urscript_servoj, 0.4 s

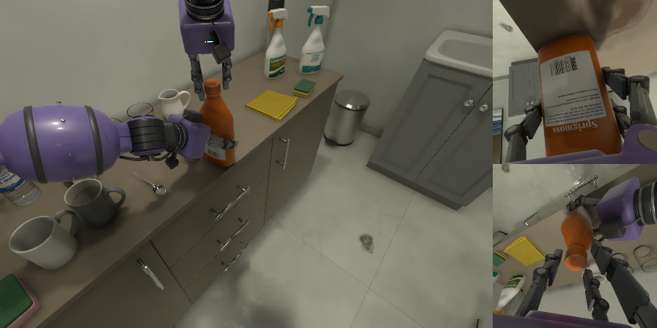R joints 139 44 -102 80 -80 68 -122, 712 33 1042, 31 3 -95, -9 100 0, 45. L joints 94 64 -82 101 -149 24 -123, 724 33 869, 64 -52 -56, 64 77 0, 94. Torso joints 394. Camera 193 -6 1318, 68 -5 -73, -7 -100 0
servoj([2.4338, 0.7711, -1.7745, 1.3975, -1.3882, 1.1924, -2.1257]) # right
rq_move(165) # right
servoj([1.6321, 1.1245, -1.4229, 1.7687, -2.5998, 0.4158, -2.1413]) # left
rq_move(68) # left
set_torso([0.394])

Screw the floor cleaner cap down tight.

servoj([2.3783, 0.6736, -1.7232, 1.1236, -1.2184, 1.3746, -2.3375]) # right
servoj([1.6304, 1.1239, -1.4222, 1.7648, -2.5985, 0.4072, -2.1407]) # left
rq_move(87) # left
